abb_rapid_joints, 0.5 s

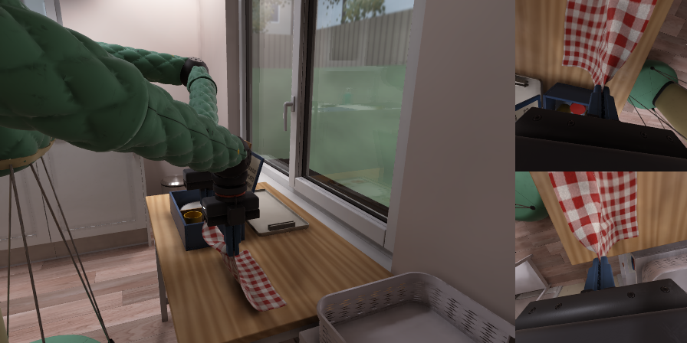R joints 85 70 -112 121 72 -68 -39, 591 -390 167, 2 0 -100, 100 7 2, 2. L joints 84 12 -110 108 76 -72 15, 573 -155 167, 1 0 -100, -99 -10 -1, 2. Torso joints 722. Base. Camera 447 -1022 531, 29 92 -28, 95 -30 0
T_ROB_R: MoveAbsJ [84.7,70.3,-111.8,121.5,72.2,-67.7,-38.8], vmax, fine, tool0;
T_ROB_R: g_MoveTo 2.0;
T_ROB_L: MoveAbsJ [83.9,12.2,-109.6,108.4,76.0,-72.1,15.4], vmax, fine, tool0;
T_ROB_L: g_MoveTo 2.3;
Set_torso [722.1];
Set_base [0.0,0.0,0.0];

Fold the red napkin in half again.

T_ROB_R: MoveAbsJ [91.4,79.2,-110.0,131.9,76.6,-75.9,-40.2], vmax, fine, tool0;
T_ROB_R: g_MoveTo 0.0;
T_ROB_L: MoveAbsJ [88.5,11.7,-105.0,118.0,80.4,-77.3,22.5], vmax, fine, tool0;
T_ROB_L: g_MoveTo 4.9;
Set_base [-0.1,0.0,0.0];
